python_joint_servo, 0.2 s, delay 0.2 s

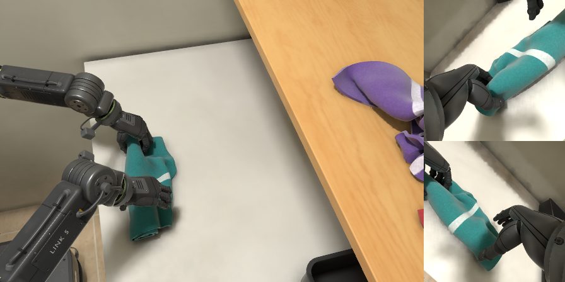R joints 29 25 -51 95 19 -67 44, 513 -70 75, -8 8 -99, 98 16 -7, 74, tips 13 -4 105, 18 83 106, 3 83 105, -10 84 102, -23 81 89. L joints 14 13 -28 89 12 -62 21, 512 102 27, -8 -8 -99, -98 16 7, 24, tips 13 -21 105, 17 -58 105, 3 -57 105, -11 -52 103, -23 -53 92. Torso joints 840. Base. Camera 529 -493 851, 17 57 -81, 97 -25 4
right.servo_j([0.501, 0.432, -0.897, 1.662, 0.330, -1.163, 0.769])
right.gripper.move(0.074)
right.move_thumb(0.013, -0.004, 0.105)
right.move_index(0.018, 0.083, 0.106)
right.move_middle(0.003, 0.083, 0.105)
right.move_ring(-0.010, 0.084, 0.102)
right.move_little(-0.023, 0.081, 0.089)
left.servo_j([0.239, 0.234, -0.491, 1.548, 0.203, -1.078, 0.367])
left.gripper.move(0.024)
left.move_thumb(0.013, -0.021, 0.105)
left.move_index(0.017, -0.058, 0.105)
left.move_middle(0.003, -0.057, 0.105)
left.move_ring(-0.011, -0.052, 0.103)
left.move_little(-0.023, -0.053, 0.092)
torso.move(0.840)
base.move(0.000, 0.000, 0.000)

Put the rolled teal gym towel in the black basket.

right.servo_j([0.459, 0.432, -0.909, 1.650, 0.283, -1.113, 0.788])
right.gripper.move(0.078)
right.move_thumb(0.013, -0.006, 0.105)
right.move_index(0.018, 0.085, 0.106)
right.move_middle(0.003, 0.084, 0.106)
right.move_ring(-0.010, 0.085, 0.102)
right.move_little(-0.023, 0.084, 0.087)
left.servo_j([0.239, 0.234, -0.491, 1.547, 0.204, -1.078, 0.367])
left.gripper.move(0.020)
left.move_thumb(0.013, -0.025, 0.104)
left.move_index(0.017, -0.056, 0.105)
left.move_middle(0.003, -0.056, 0.105)
left.move_ring(-0.011, -0.052, 0.102)
